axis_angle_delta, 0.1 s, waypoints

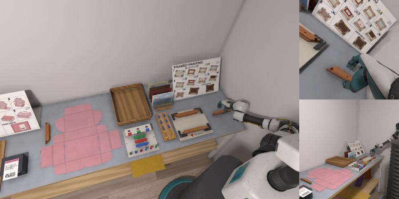R 295 -607 48, 0 0 -100, 85 -53 0, 41, tips 15 19 124, 24 74 125, 6 75 125, -10 41 66, -21 40 60. Base. Camera 239 412 1292, 35 -46 -82, -74 -67 6

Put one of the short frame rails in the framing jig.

position: 0.1 0.0 -1.9; rotation: -0.83 0.53 0.17 0.2; thumb: 0.0 0.0 0.0; index: 0.0 0.0 0.0; middle: 0.0 0.0 0.0; ring: 0.0 0.0 -0.1; little: 0.0 0.0 0.0
base: 0.0 0.0 0.0
